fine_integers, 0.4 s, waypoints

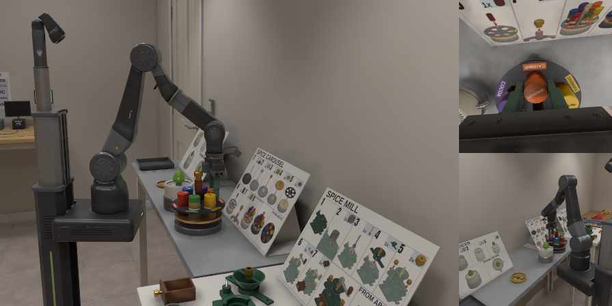R 469 -88 133, 0 0 -100, 30 -95 0, 40. Camera 474 -1651 641, 3 97 -22, 100 -3 2
46857,-8782,13348,-31008,-4794,-10,4006

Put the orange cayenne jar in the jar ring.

46842,-8767,13217,-31012,-4794,-25,5506
